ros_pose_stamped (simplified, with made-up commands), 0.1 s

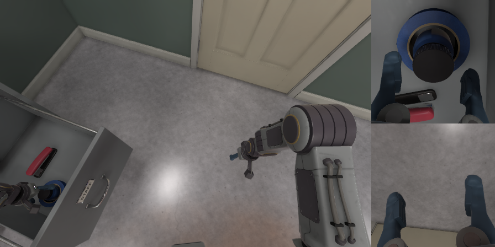R 324 -261 113, 0 0 -100, 0 100 0, 72. L 253 596 84, 0 0 -100, -56 83 0, 72. Base. Camera 216 -5 847, 36 -3 -93, -9 -100 0
right_pose: {position: {x: 0.3239, y: -0.2606, z: 0.1133}, orientation: {x: 0.000, y: -1.000, z: 0.000, w: 0.000}}
right_gripper: {position: 0.0720}
left_pose: {position: {x: 0.2527, y: 0.5958, z: 0.0841}, orientation: {x: -0.295, y: 0.955, z: 0.001, w: 0.002}}
left_gripper: {position: 0.0717}
base: {forward: 0.0000, left: 0.0000, turn_left: 0.000}

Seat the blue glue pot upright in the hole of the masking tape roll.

right_pose: {position: {x: 0.3240, y: -0.2603, z: 0.1134}, orientation: {x: 0.000, y: -1.000, z: 0.000, w: 0.000}}
left_pose: {position: {x: 0.2527, y: 0.5958, z: 0.1381}, orientation: {x: -0.296, y: 0.955, z: 0.000, w: 0.000}}
base: {forward: 0.0000, left: -0.0001, turn_left: 0.000}
